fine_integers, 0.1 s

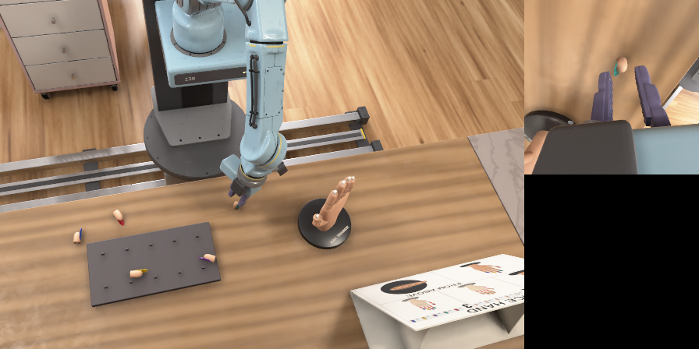R 630 4 57, 14 -23 -96, -86 -51 -1, 24. Base. Camera 1141 -174 1129, -46 20 -87, 23 97 10
62951,442,5670,25963,-14877,3569,2428,0,0,0

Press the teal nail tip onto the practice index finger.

63026,507,4170,25966,-14873,3567,2428,-2,1,0
